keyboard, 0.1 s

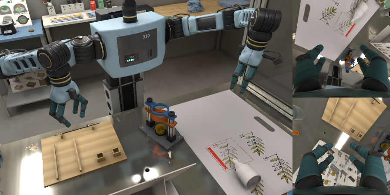R -268 490 606, 0 100 0, 60 0 80, 41, tips 19 -28 131, 19 29 131, -19 29 131, -19 -28 131. L 327 445 726, -10 99 7, -57 0 -82, 87, tips 19 52 132, 19 -51 132, -19 -51 132, -19 51 132. Base. Camera 794, -2 57 82, 100 4 0

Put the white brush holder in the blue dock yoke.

R> x1 L> d2 f11 s9 q7 j2 x44 thumb 0 2 0 index 0 -3 0 middle 0 -3 0 ring 0 3 0
